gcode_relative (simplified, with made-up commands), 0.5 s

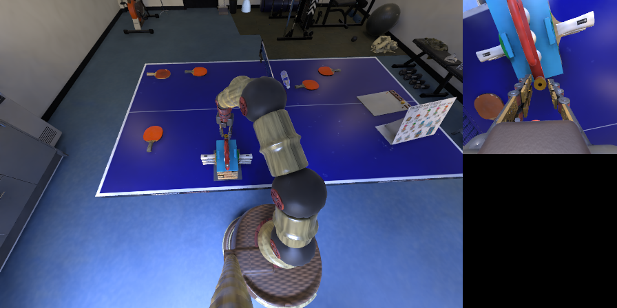R 645 194 231, 0 0 -100, 24 97 0, 36. Base. Head -3 60. Camera 46 191 1038, 49 -3 -87, -5 -100 0

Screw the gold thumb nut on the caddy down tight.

G91 G1 X0.3 Y0.1 Z0.2 A-0.1 B-0.4 C1.9 S20.7
